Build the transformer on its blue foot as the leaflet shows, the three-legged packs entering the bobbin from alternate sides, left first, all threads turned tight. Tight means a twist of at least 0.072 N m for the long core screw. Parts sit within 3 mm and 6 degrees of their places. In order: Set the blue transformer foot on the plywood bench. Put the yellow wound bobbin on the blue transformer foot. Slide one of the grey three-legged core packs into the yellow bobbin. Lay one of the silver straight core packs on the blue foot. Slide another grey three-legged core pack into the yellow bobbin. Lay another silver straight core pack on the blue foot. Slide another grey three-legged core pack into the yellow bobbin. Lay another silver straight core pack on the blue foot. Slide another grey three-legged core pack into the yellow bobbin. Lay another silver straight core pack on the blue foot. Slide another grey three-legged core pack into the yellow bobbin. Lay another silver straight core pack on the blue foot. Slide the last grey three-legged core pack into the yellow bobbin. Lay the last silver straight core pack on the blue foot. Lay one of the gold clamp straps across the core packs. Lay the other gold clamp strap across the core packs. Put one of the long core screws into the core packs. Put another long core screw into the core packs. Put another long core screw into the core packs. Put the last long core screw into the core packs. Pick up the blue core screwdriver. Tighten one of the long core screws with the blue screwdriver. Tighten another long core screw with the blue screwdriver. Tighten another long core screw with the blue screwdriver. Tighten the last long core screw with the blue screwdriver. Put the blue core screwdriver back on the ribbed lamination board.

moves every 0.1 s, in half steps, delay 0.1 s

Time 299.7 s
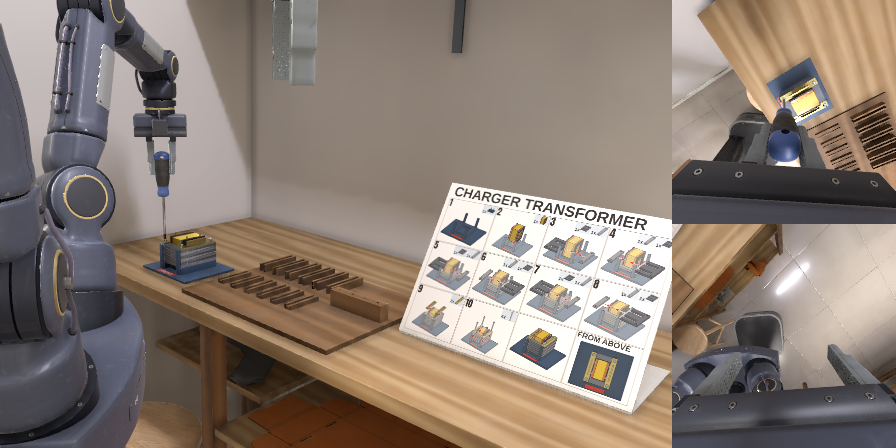C514 R490510403500600500521500402110e417479399 L405571614500600499600500500031e396486541

L498504499500620500500
L498504499500622500500
L498504499500622500500
L498504499500620500500
L498504499500620500500
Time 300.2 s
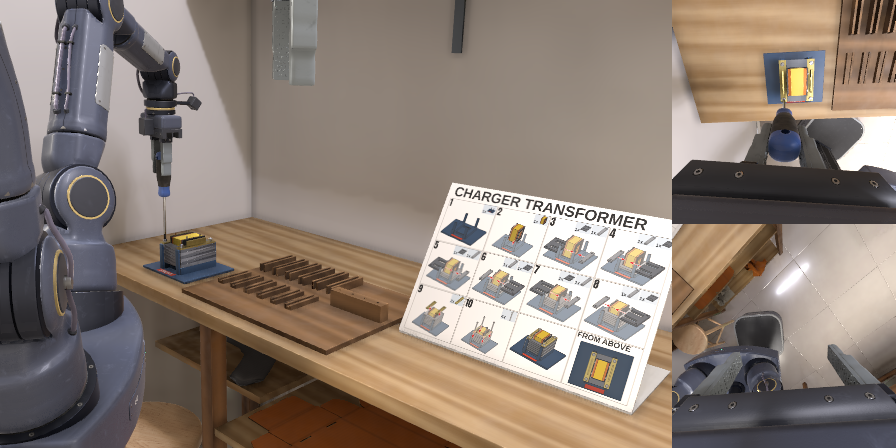C514 R490510404500600500521500402110e417479399 L405571614499600499547500412031e396486541

L498504499500622500500
L500504500500620500500
L500504500500620500500
L500504500500622500500
L500504500500620500500
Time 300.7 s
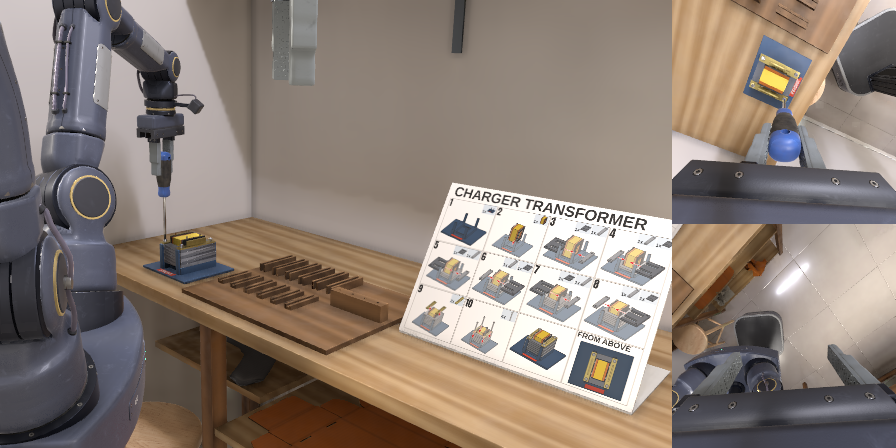C514 R490510404500600500521500402110e417479399 L405571614498600501444500417031e395486541

L500504500500622500500
L501504498500614500500
L499504497500574500500
L499504497500528500500
hold
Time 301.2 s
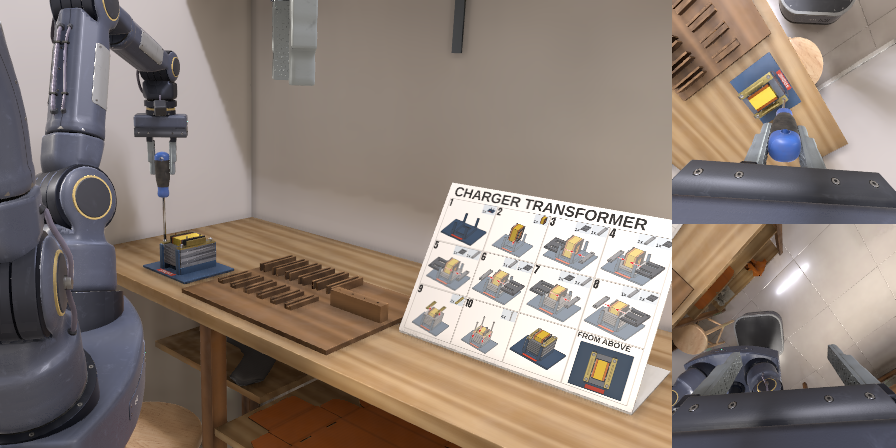C514 R490510404500600500521500402110e417479399 L405571614500600502401500489031e394486540

hold
L498496499500490500500
L498490499500472500500
L498488499500438500500
L497492496500406500500
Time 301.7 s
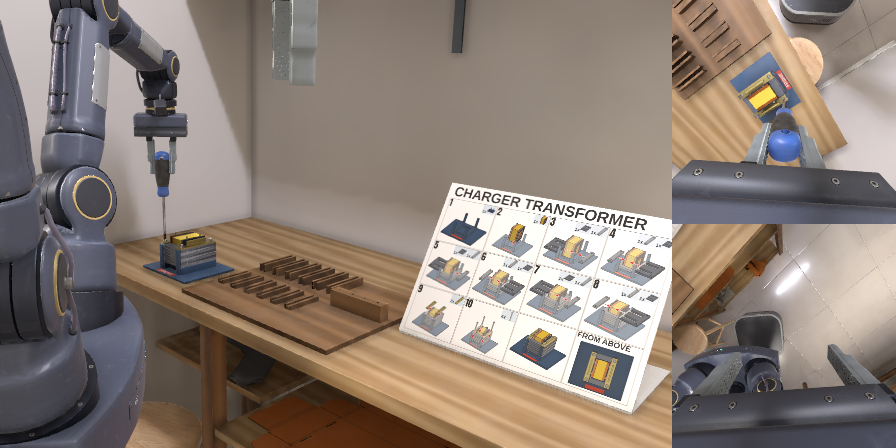C514 R490510404500600500521500402110e417479399 L405570614499600502403500475031e394486540

L497496496498388499500
L497498496498384499500
L499500497500384500500
L499498497500384500500
L497498496500384500500
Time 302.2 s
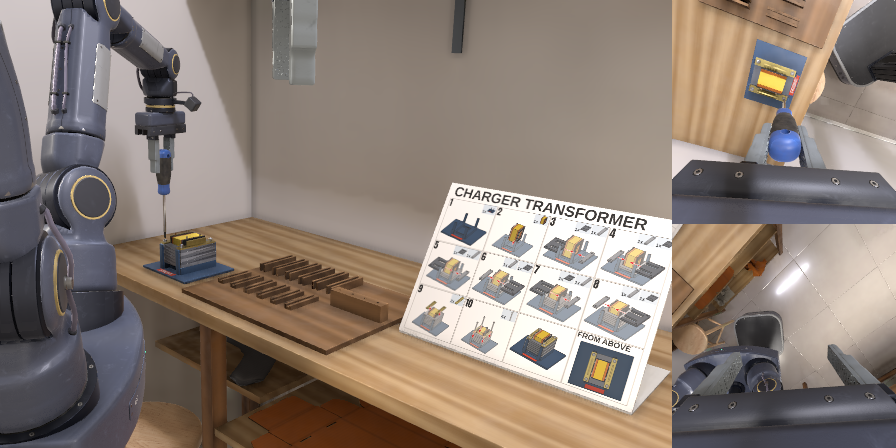C514 R490510404500600500521500402110e417479399 L405570614499600500471500404031e395486541

L497498496500382500500
L500498496500386500500
L500498496500382500500
L499498497500384500500
L499498497500384500500
